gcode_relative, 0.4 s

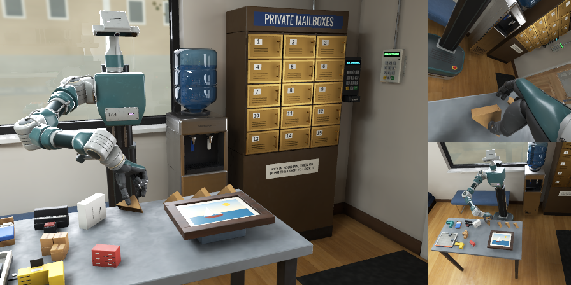R 534 48 39, 15 22 -96, -82 57 0, 57, tips 14 10 125, 24 82 126, 6 81 125, -10 40 66, -21 39 60. Base. Camera 1673 38 479, -95 23 -23, 23 97 0

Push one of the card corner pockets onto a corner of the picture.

G91 G1 X7.1 Y-4.8 Z-1.9 A0.0 B0.0 C0.0 S52.9
M100 (thumb) 0.8 1.6 -0.7
